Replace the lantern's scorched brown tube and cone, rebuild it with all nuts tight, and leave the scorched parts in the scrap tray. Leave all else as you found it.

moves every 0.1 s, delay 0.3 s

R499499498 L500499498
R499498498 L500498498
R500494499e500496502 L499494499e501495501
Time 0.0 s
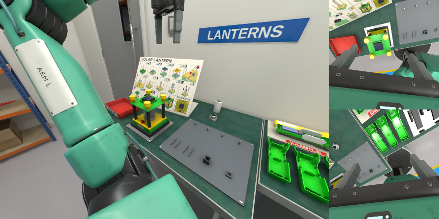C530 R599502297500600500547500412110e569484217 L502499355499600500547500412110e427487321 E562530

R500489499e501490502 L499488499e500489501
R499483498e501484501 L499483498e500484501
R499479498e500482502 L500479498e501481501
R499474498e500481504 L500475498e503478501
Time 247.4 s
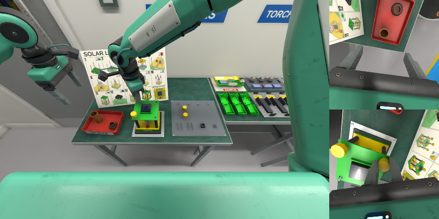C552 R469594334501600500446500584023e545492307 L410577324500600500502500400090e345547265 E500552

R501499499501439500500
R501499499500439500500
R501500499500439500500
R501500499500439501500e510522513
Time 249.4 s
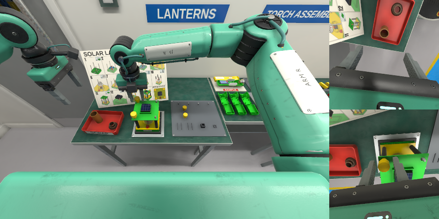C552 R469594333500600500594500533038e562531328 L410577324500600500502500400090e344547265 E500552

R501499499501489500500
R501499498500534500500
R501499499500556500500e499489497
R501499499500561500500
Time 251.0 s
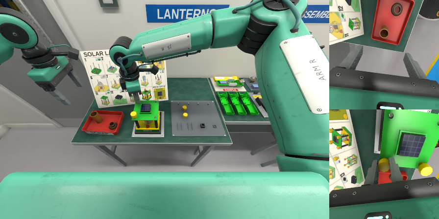C552 R469594334500600501508501400023e559516324 L410577324500600500502500400090e344547265 E500552

R501499499500562500500
R501499499500562500500
R501499499500562500500
R501499499500562500500e486479486
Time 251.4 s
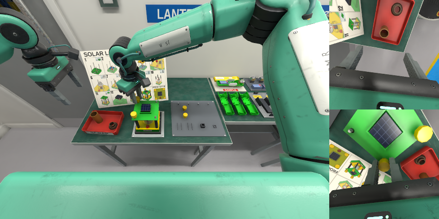C552 R469594334500600501428501431023e556508319 L410577324500600500502500400090e344547265 E500552

R501500499500562500500
R501500499500562500500
R501500499500562500500
R501500499500558500500
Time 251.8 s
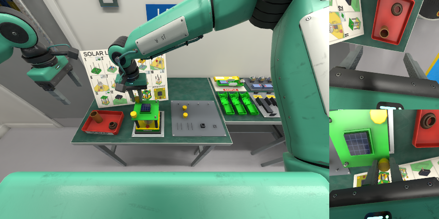C552 R469594333500600501401500514023e551499313 L410577324500600500502500400090e345547265 E500552

R501500499500538500500
R501499499500515500500
hold
hold
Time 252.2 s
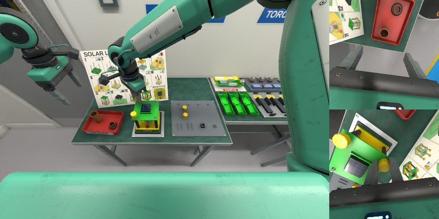C552 R469594334501600501443500582024e545492307 L410577324500600500502500400090e345547265 E500552

R502499499500501500515
hold
hold
hold
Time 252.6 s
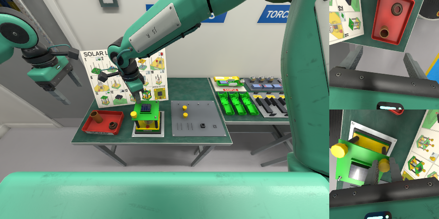C552 R469594333501600500448500585023e545492307 L410577324500600500502500400090e345547265 E500552

R501498499
R500490499
R502480500
R510476501500495500500
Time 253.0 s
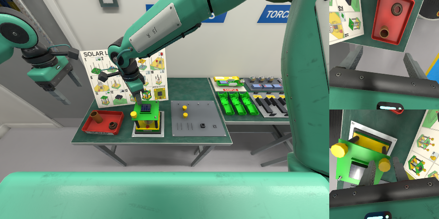C552 R469594333501600500448500586038e545492307 L410577324500600500502500400090e345547265 E500552

R521478503500488500500
R536486505500478501500e536498503
R547495507500469500500
R552499508500465500500
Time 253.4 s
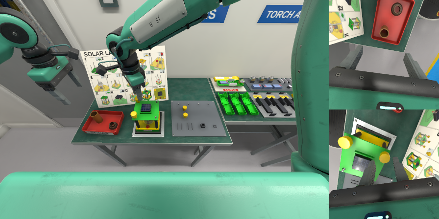C552 R473586334501600500441500581038e552489305 L410577324500600500502500400090e345547265 E500552

R553500509500464500500
R554499509500463500500
R554499509500463500500
R554499508500463499500
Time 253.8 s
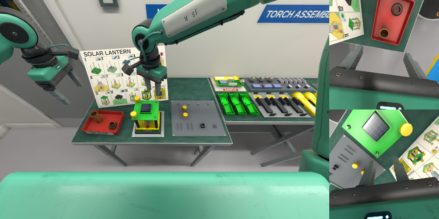C552 R494584338500600500410500544038e573491308 L410577324500600500502500400090e344547265 E500552

R553502508500463499500
R549511508501463500500e544522496
R542522507500464500500e537525499
R528536504500464500500e523529507
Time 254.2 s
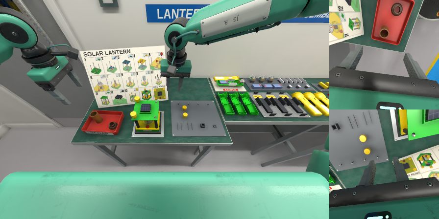C552 R516585342500600500400500491038e597499307 L409577324500600500502500400090e344547265 E500552

R514546502500464500500e510531514
R505550500500466500500
R501546499501472500500
R500535498501483500500
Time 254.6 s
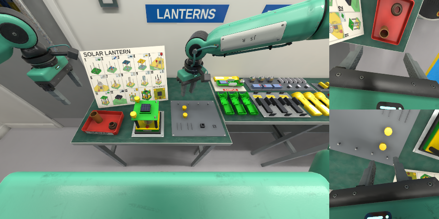C552 R528596345500600500415500447038e607508307 L409577324500600500502500400090e344547265 E500552

R500522498
R501510499
R501503499
hold
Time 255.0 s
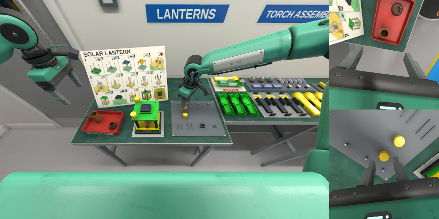C552 R529614344500600501438500422038e608519313 L409577324500600500502500400090e344547264 E500552

hold
R500507499
R500514500499500500500
R501518500
R501516499
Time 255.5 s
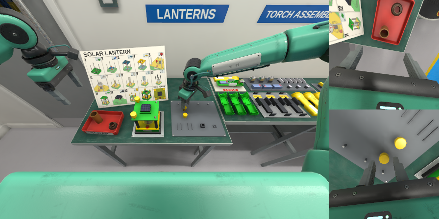C552 R529616344500600501437500422038e607521314 L409577324500600500502500400090e344547265 E500552

R501509498
Re498500501
hold
R501499499500500500462
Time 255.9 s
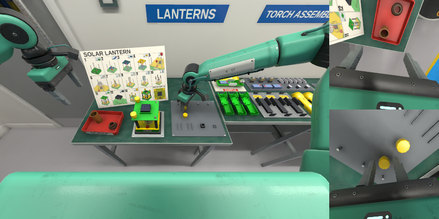C552 R529623345500600499438500422038e606525316 L409577324500600500502500400090e344547264 E500552

hold
hold
hold
hold
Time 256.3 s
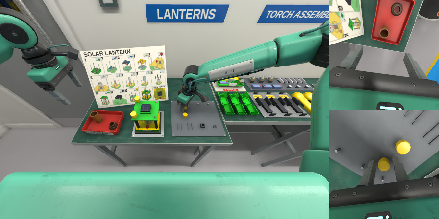C552 R529623344500600500437500422025e606524316 L409577324500600500502500400090e344547265 E500552

hold
R501490499
R501479500500498500500
R501469500500488500500
R501465499500475500500
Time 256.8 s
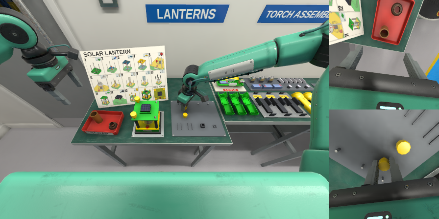C552 R529622344500600499438500422023e606524316 L409577324500600500502500400090e344547265 E500552

R500463499500461501500e508491492
R501463499500452501500e508493492
R501464499500449500500e507496494
R500464499500448500500e506498495
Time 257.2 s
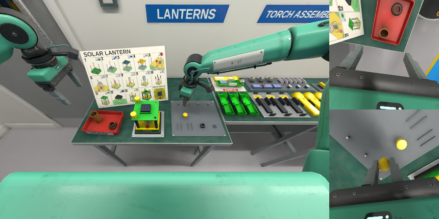C552 R529610344500600500459500409023e608520314 L409577324500600500502500400090e344547265 E500552

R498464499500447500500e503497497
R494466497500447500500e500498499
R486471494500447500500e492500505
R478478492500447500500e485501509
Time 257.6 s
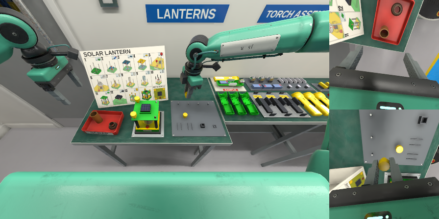C552 R528593344500600500542500409023e612517310 L409577324500600500502500400090e344547265 E500552

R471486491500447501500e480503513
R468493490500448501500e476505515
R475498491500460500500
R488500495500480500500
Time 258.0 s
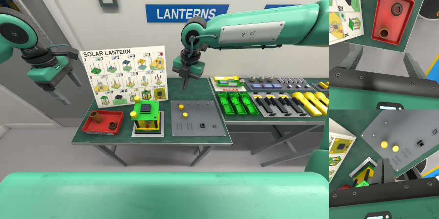C552 R521583342501600500590499456000e609516311 L409577324500600500502500400090e344547265 E500552

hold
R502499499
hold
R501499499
